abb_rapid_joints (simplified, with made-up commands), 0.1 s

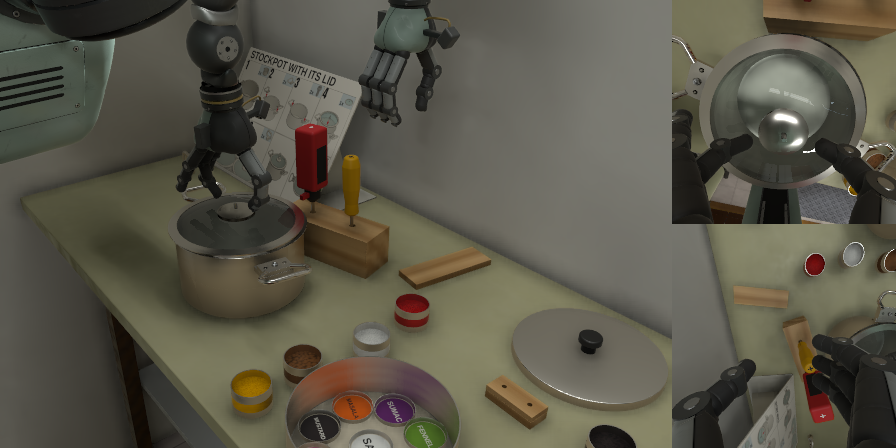R joints 110 16 -117 80 -73 23 -18, 603 -106 288, 0 0 -100, -99 15 0, 58, tips 0 -39 145, 23 37 146, 0 37 146, -23 37 146. L joints 100 15 -118 120 -63 -7 -73, 391 48 159, 4 -1 -100, 10 -99 2, 61, tips 0 40 138, 23 -93 137, 0 -39 140, -23 -94 136. Torso joints 890. Base. Camera -158 -659 588, 65 59 -47, 67 -74 0
T_ROB_R: MoveAbsJ [110.2,15.7,-116.6,80.0,-72.8,22.5,-18.5], v10, fine, tool0;
T_ROB_R: g_MoveTo 58.1;
T_ROB_R: Set_thumb [0.0,-38.8,144.7];
T_ROB_R: Set_index [23.0,37.1,146.3];
T_ROB_R: Set_middle [0.0,37.0,146.3];
T_ROB_R: Set_ring [-23.0,37.3,146.2];
T_ROB_L: MoveAbsJ [99.9,15.2,-118.0,120.2,-63.0,-6.6,-72.6], v10, fine, tool0;
T_ROB_L: g_MoveTo 61.2;
T_ROB_L: Set_thumb [0.0,40.4,138.1];
T_ROB_L: Set_index [23.0,-92.9,136.8];
T_ROB_L: Set_middle [0.0,-38.6,139.6];
T_ROB_L: Set_ring [-23.0,-94.4,135.7];
Set_torso [890.1];
Set_base [0.0,0.0,0.0];

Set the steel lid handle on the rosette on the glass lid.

T_ROB_R: MoveAbsJ [110.2,15.7,-116.6,80.0,-72.8,22.6,-18.5], v10, fine, tool0;
T_ROB_R: Set_thumb [0.0,-38.7,144.6];
T_ROB_R: Set_index [23.0,37.6,146.4];
T_ROB_R: Set_middle [0.0,37.1,146.1];
T_ROB_R: Set_ring [-23.0,37.7,146.2];
T_ROB_L: MoveAbsJ [100.8,15.5,-117.3,120.8,-63.6,-5.6,-72.1], v80, fine, tool0;
T_ROB_L: g_MoveTo 61.8;
T_ROB_L: Set_index [23.0,-101.2,130.3];
T_ROB_L: Set_middle [0.0,-38.4,140.0];
T_ROB_L: Set_ring [-23.0,-102.4,129.7];
Set_base [-0.1,-0.2,0.0];
